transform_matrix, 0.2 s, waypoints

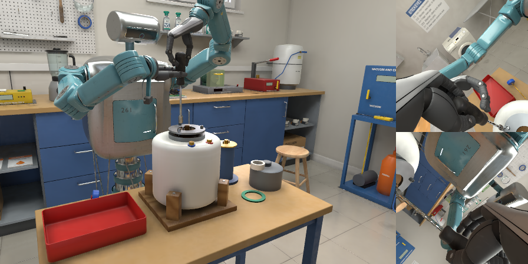R 511 24 1192, 1 100 -4, -100 1 0, 37, tips 16 20 124, 21 72 125, 4 73 125. L 512 26 1229, 3 0 -100, 0 100 0, 23, tips 15 -26 124, 20 -64 125, 4 -63 125. Base. Camera 1331 -402 1243, -82 51 -26, 52 86 3
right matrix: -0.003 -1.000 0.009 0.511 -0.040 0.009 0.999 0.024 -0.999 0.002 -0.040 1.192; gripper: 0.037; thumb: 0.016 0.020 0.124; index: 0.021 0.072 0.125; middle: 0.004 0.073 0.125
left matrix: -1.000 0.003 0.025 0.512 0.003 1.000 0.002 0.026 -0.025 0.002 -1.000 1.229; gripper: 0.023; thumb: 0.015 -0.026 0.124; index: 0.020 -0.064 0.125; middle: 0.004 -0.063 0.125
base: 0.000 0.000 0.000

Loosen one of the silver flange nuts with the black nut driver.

right matrix: -0.004 -1.000 0.009 0.511 -0.040 0.009 0.999 0.023 -0.999 0.004 -0.040 1.192; gripper: 0.039; thumb: 0.015 0.020 0.124; index: 0.021 0.074 0.125; middle: 0.004 0.074 0.125
left matrix: -1.000 0.003 0.026 0.511 0.003 1.000 0.002 0.026 -0.026 0.002 -1.000 1.229; gripper: 0.008; thumb: 0.017 -0.050 0.116; index: 0.020 -0.047 0.119; middle: 0.004 -0.055 0.122
